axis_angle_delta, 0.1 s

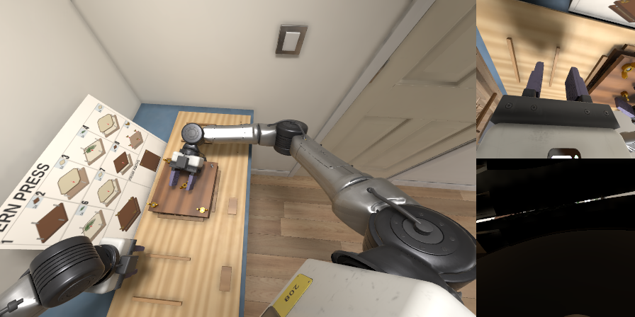R 471 -12 87, -52 75 -41, -82 -57 0, 50. L 363 193 113, 0 0 -100, 71 -71 0, 40. Base. Camera 209 -42 604, 36 -31 -88, -65 -76 0

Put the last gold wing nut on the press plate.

right position: 0.0 0.0 1.8; rotation: -0.45 -0.55 0.71 2.5; gripper: 1.7
left position: 0.0 0.0 0.0
base: 0.0 0.0 0.0
